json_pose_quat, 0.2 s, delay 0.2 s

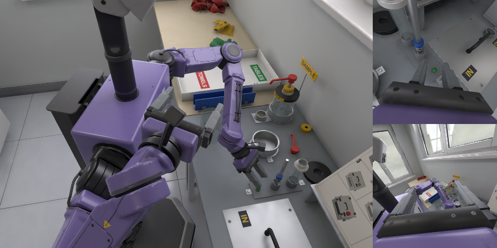R 271 -147 598, 18 98 -7, 98 -18 -7, 94. L 494 52 74, 66 -29 -69, -41 -91 0, 38. Base. Camera 346 -527 962, -15 66 -74, 97 23 0
{"right": {"position": [0.271, -0.147, 0.598], "rotation": [0.454, -0.577, -0.449, -0.508], "gripper": 0.094}, "left": {"position": [0.494, 0.052, 0.074], "rotation": [0.082, 0.900, -0.191, 0.383], "gripper": 0.038}, "base": [0.000, 0.000, 0.000]}

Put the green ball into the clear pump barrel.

{"right": {"position": [0.270, -0.146, 0.598]}, "left": {"position": [0.495, 0.048, 0.062], "rotation": [0.083, 0.900, -0.192, 0.383]}}
